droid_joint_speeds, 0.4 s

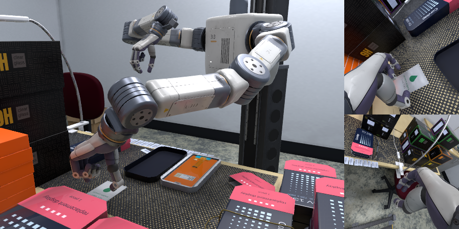R joints 96 43 -76 139 69 -102 91, 410 -110 914, 0 0 -100, 100 0 0, 24, tips 15 27 124, 24 66 125, 6 66 125, -10 40 66, -21 39 60. L joints 69 32 -43 30 86 -76 -70, 712 365 725, 1 -1 -100, -56 83 -1, 38, tips 15 -10 115, 16 -83 116, 6 -44 74, -10 -40 66, -22 -39 59. Torso joints 524. Base. Camera 827 926 1026, -44 -86 -26, -89 46 -1

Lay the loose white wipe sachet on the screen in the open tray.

[0.00, 0.00, 0.00, -0.01, 0.00, 0.00, 0.00, 0.75, 0.000, 0.000, 0.000, 0.000, 0.000, 0.000, 0.000, 0.000, 0.000, 0.000, 0.000, 0.000, 0.000, 0.000, 0.000, -0.01, -0.07, 0.02, -0.18, 0.00, 0.05, -0.14, 0.60, 0.000, 0.000, 0.000, 0.000, 0.000, 0.000, 0.000, 0.000, 0.000, 0.000, 0.000, 0.000, 0.000, 0.000, 0.000, 0.000, 0.000, 0.000, 0.000]
